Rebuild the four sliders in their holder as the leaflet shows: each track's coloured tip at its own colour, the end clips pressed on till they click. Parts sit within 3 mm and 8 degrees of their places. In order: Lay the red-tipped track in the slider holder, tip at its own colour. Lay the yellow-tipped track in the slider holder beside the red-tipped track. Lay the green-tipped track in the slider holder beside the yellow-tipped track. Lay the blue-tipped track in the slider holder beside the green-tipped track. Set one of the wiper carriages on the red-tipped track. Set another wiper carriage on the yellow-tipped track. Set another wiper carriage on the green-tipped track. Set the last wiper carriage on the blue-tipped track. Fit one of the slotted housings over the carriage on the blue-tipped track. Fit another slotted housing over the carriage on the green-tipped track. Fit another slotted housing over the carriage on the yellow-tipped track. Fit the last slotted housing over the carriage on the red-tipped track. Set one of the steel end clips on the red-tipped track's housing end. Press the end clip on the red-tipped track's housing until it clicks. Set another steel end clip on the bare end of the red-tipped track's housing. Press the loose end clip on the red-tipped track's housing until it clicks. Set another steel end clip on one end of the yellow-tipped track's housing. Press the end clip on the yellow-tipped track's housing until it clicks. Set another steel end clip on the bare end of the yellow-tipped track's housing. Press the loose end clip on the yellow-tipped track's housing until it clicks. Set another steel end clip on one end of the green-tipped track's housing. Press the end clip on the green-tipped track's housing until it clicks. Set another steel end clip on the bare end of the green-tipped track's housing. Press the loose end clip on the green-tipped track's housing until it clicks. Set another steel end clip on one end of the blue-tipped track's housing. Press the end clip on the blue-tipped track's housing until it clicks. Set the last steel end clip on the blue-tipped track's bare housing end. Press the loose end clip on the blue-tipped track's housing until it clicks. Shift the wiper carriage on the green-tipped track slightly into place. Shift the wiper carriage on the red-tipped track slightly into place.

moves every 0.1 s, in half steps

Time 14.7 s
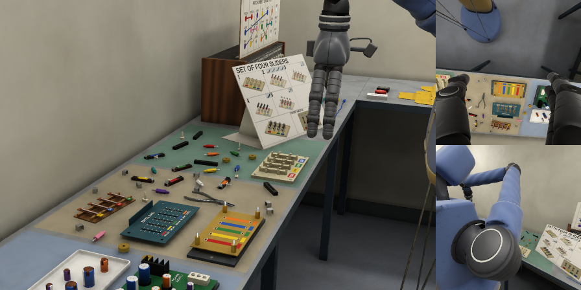C518 R557575526499600500469500405152t500408677i515590678m485590678e566472634

R502498500
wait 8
Rt500501500i500499500m500499500
R504494499t500509500i500491500m500491500e506490501
R504490499t500512500i500488500m500488500e512480502
Rt500511499i500489499m500489499e510484503
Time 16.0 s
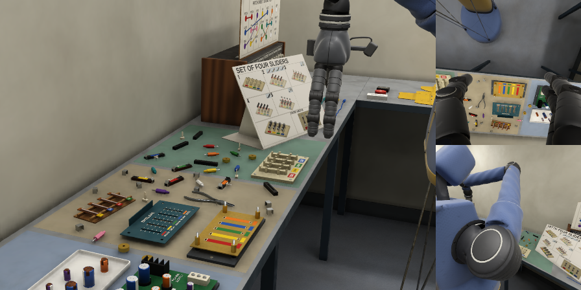C518 R557574526499600500469500405142t500417677i515581679m485581679e567470634

Rt500508499i500490499m500490499
Rt500506500i500489500m500489500
Rt500506500i500488500m500488500
Rt500506500i500488500m500488500
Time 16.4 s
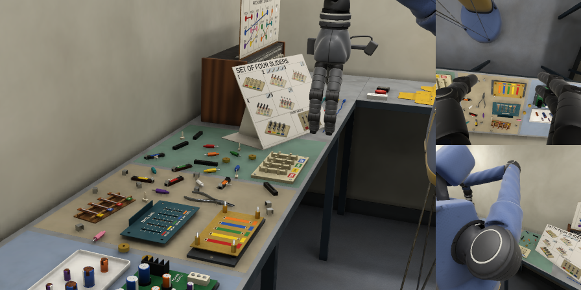C518 R557573526499600500469500405122t500425677i515570678m485570678e568469634

Rt500507500i500488500m500488500
Rt500508500i500488500m500488500
R504496499t500509500i500488500m500488500
Rt500509500i500488497m500488497
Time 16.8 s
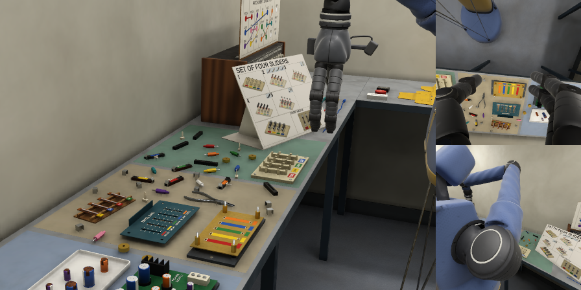C518 R557573526499600500469500405095t500436677i515553678m485553678e568469634

Rt500509500i500488492m500488492
Rt500510500i500487486m500487486
Rt500510500i500488486m500488486
Rt500511495i500489490m500489490
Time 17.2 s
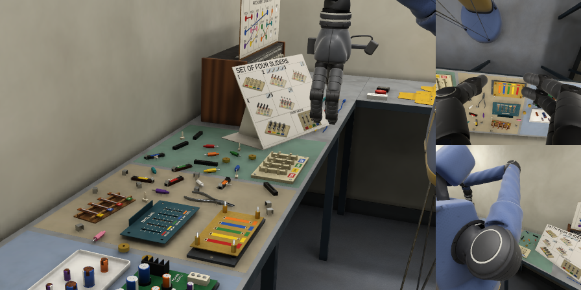C518 R557573526499600500469500405066t500447677i515535665m485535665e568469634

R504496501t500512489i500490495m500490495
R504490501t500512485i500491499m500491499e498494502
R502482500t500512487i500489500m500489500e498484502
R502472500t500509492i500495500m500495500e498476500
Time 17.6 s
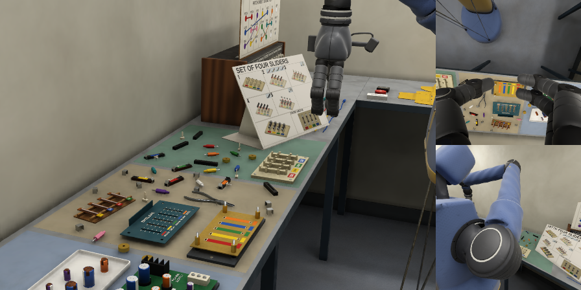C518 R557571526499600500469500405037t500464662i515524660m485524660e568467634

R502464500t500507497i500495500m500495500e498468502
R502454500t500506500e498462502
R502446500t500505500e500456502
R504446499t500508500e502454502
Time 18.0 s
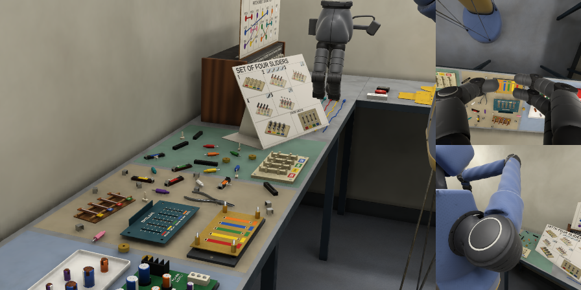C518 R557562526499600500469500405024t500472659i515519660m485519660e568459634

R504452499e500458502
R504458499t500505500e498462502
R502460500t500501499i500498499m500498499e498462500
R502458500t500503498i500496498m500496498e498460500
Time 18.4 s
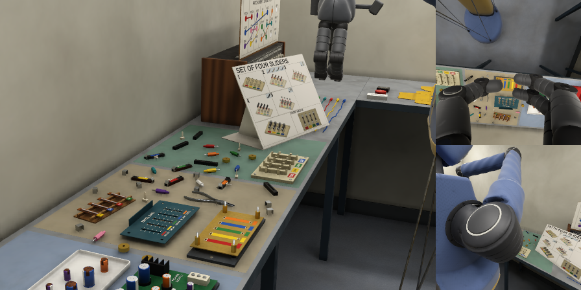C518 R558553526499600500469500405018t500479659i515518660m485518660e568450634

R502456500t500501500i500500499m500500499e498460502
R502456500t500501501i500501501m500501501e498462502
R502458500i500502501m500502501e498462502
R504460499e498462500
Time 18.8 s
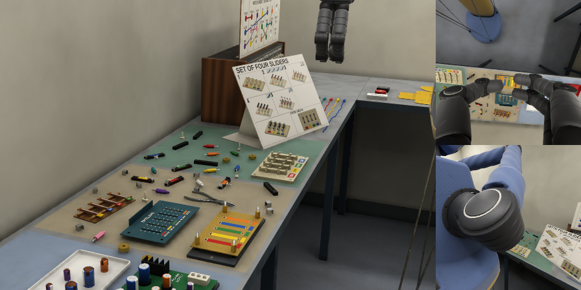C518 R557544526499600500469500405016t500480659i515518660m485518660e568441634

R504460499e496462501
R502454500e498458502
R502452500e498458502
R504454499e498458502
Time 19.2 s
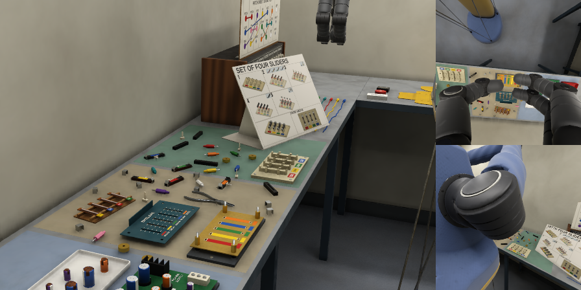C518 R557535526499600500469500405016t500480659i515518660m485518660e568432634

R504454499e498458502
R502454500e498458502
R502456500e498460502
R502458500e498460502
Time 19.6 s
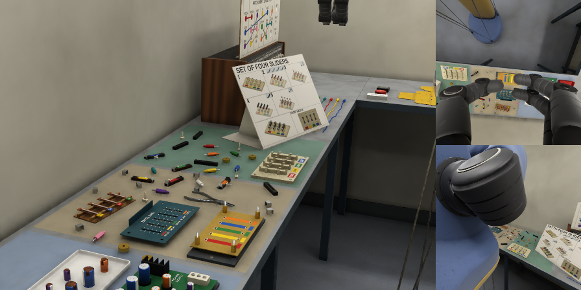C518 R557526526499600500469500405016t500480659i515518660m485518660e568423634

R502456500e498460502
R504456499e498460502
R504458499e498460502
R504456499e498460502
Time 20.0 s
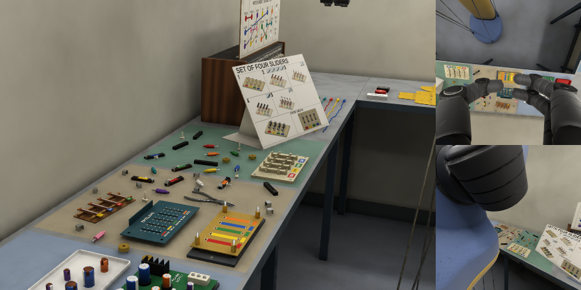C518 R558518526499600500469500405016t500480659i515518660m485518660e568414634

R502456500e498460502
R502460502e496464503
R502470502e494468503
R504478499e494478501
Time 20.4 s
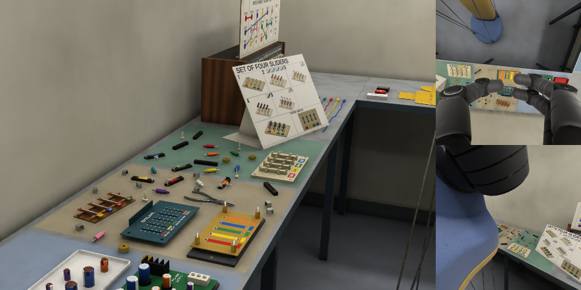C518 R557510526499600500469500405016t500480659i515518660m485518660e568406634

hold
hold
hold
hold
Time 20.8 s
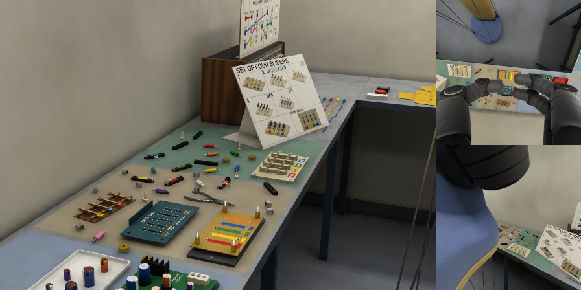C518 R558509526499600500469500405016t500480659i515518660m485518660e568405634

hold
hold
B500503505
B500512517
B501522532
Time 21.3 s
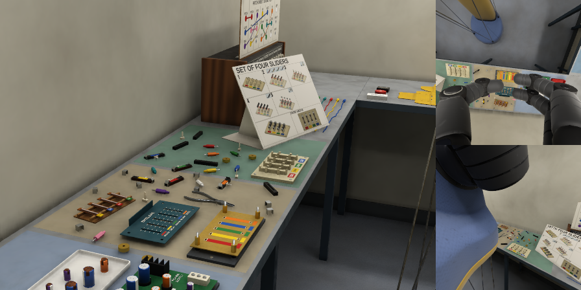C518 R559508521499600499472499404016t500480659i515518660m485518660e566405629

B501532545
R498502484 B500540557
B500547566
B500550572
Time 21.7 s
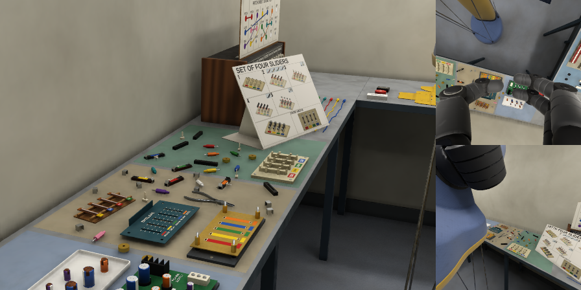C518 R567509481500600500489500401016t500480659i515518660m485518660e557405594

B499551574
B499551573
B499548568
B500541560
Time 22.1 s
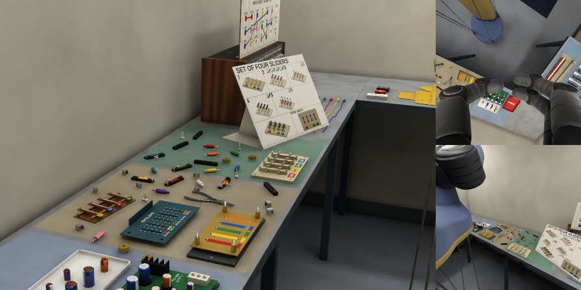C518 R586509440499600500509500400016t500480659i515518660m485518660e553404548

B500533549
B500524535
B500514519
hold
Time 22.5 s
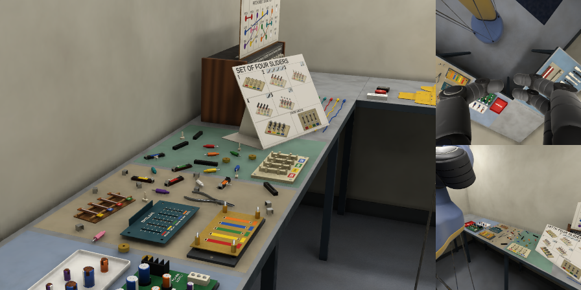C518 R597509424499600500518500402016t500480659i515518660m485518660e554404525

hold
hold
hold
hold
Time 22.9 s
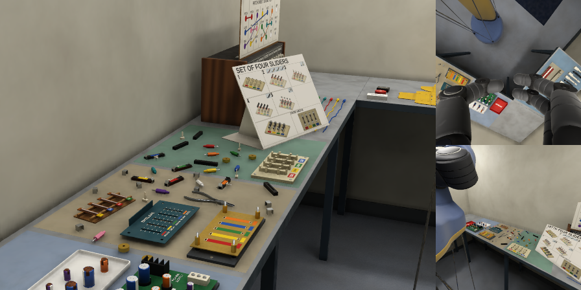C518 R597508425500600499518500402016t500480659i515518660m485518660e554405524

hold
hold
hold
hold
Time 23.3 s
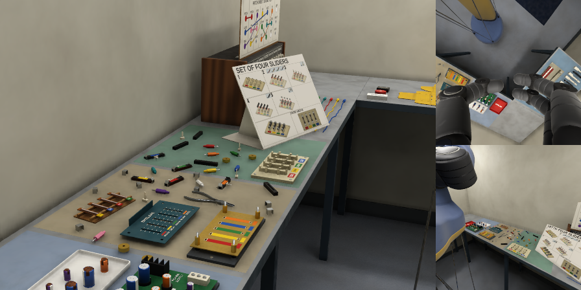C518 R597509424500600500518500402016t500480659i515518660m485518660e554405524

R492506513e500488514
R479518523500502500500e502474530
R465528537e494474541
R455536549500504500500e471496549
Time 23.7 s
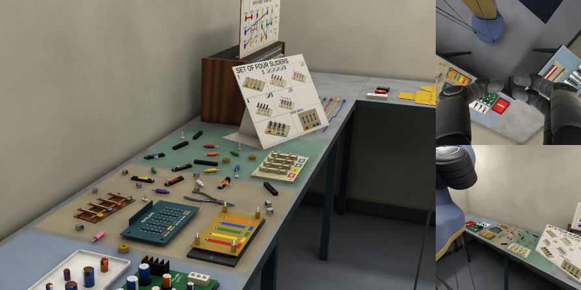C518 R593512428499600500517500402016t500480659i515518660m485518660e555400529

R440546561500506500500e448520556
R429556569500506500500e437534564
R424558572500508500500e437536570
R424560576500508500500e442536571
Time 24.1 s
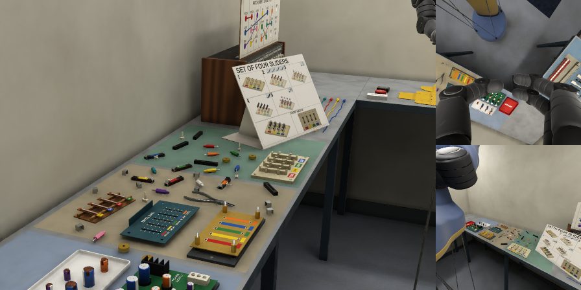C518 R575525444500600500512500401016t500480659i515518660m485518660e543406542

R424560576500508500500e446536571
R426560573500508500500e448538570
R425562571500510502500e452540570
R424562574500510502500e456540571
